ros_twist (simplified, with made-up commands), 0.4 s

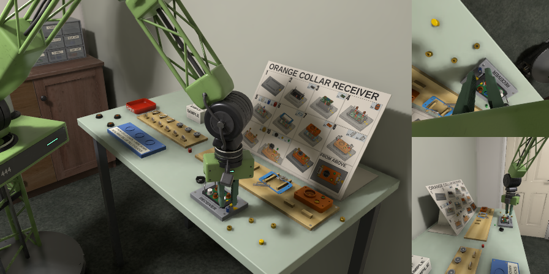R 879 -46 856, 0 0 -100, -88 -47 0, 20. Camera 1069 -729 1410, -30 84 -46, 94 33 -1

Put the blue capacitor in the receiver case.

twist: {linear: {x: 0.001, y: 0.000, z: -0.019}, angular: {x: 0.00, y: 0.00, z: 0.00}}
gripper: {position: 0.020}
